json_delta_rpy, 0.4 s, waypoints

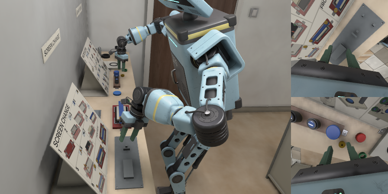R 361 -591 842, 1 1 -100, 53 -85 0, 44. L 375 305 888, 31 5 -95, -87 -40 -30, 44. Base. Camera 437 1093 1518, -14 -87 -48, -99 13 6

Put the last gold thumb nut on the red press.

{"right": {"position": {"x": 0.5, "y": -10.5, "z": -25.4}, "rotation": {"roll": -0.6, "pitch": 0.1, "yaw": -0.3}}, "left": {"position": {"x": -0.2, "y": -0.2, "z": 0.2}, "rotation": {"roll": -0.2, "pitch": -0.8, "yaw": -0.3}}, "base": {"forward": -0.1, "left": 0.2, "turn_left": 0.0}}
